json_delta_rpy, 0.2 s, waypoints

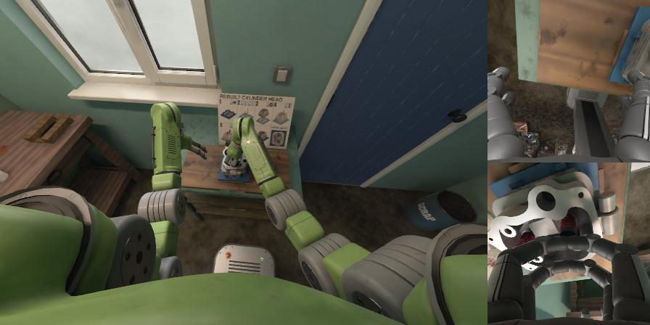R 531 103 136, 8 24 -97, -97 26 -1, 0, tips 18 -6 127, 18 5 127, -18 5 130, -18 -5 130. L 505 308 183, 4 1 -100, 16 -99 -1, 126, tips 19 83 142, 18 -82 141, -18 -82 142, -18 82 142. Base. Head 5 58. Camera 95 7 814, 53 5 -85, 9 -100 0

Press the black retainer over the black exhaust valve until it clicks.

{"right": {"position": {"x": -1.8, "y": -1.6, "z": -19.1}, "rotation": {"roll": 0.4, "pitch": 0.5, "yaw": 0.2}, "thumb": {"thumb_x": 0.1, "thumb_y": 18.0, "thumb_z": -11.8}, "index": {"index_x": 0.0, "index_y": -28.2, "index_z": -20.9}, "middle": {"middle_x": 0.0, "middle_y": -28.9, "middle_z": -26.5}, "ring": {"ring_x": 0.0, "ring_y": 28.9, "ring_z": -26.6}}, "left": {"position": {"x": 2.3, "y": 0.5, "z": -0.8}, "rotation": {"roll": 0.0, "pitch": 0.2, "yaw": 0.0}, "thumb": {"thumb_x": -0.4, "thumb_y": -1.0, "thumb_z": 0.6}, "index": {"index_x": 0.0, "index_y": 0.0, "index_z": 0.4}, "middle": {"middle_x": 0.0, "middle_y": -0.5, "middle_z": -0.8}, "ring": {"ring_x": 0.0, "ring_y": 0.3, "ring_z": -0.1}}, "base": {"forward": 0.1, "left": 0.0, "turn_left": 0.0}, "head": {"pan": 0.1, "tilt": 0.0}}
